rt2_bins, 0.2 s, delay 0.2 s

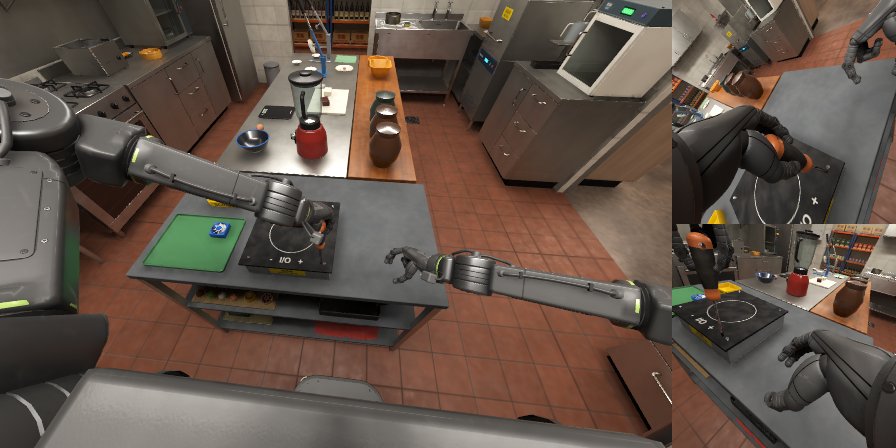R 418 -116 173, -13 51 -85, 97 25 1, 44, tips 12 11 104, 20 67 105, 5 68 105, -8 34 55, -18 33 50. L 458 78 258, -3 2 -100, -86 50 4, 24, tips 13 -19 104, 20 -55 105, 4 -58 105, -9 -36 47, -18 -35 43. Base. Head 6 52. Camera 129 8 720, 62 6 -78, 10 -99 0

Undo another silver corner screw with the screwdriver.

0 128 127 128 128 128 128 115 128 128 128 128 128 128 128 128 128 128 128 128 128 128 128 130 127 128 128 127 85 226 128 128 128 128 128 128 128 128 128 128 128 128 128 128 128 128 128 128 128 128
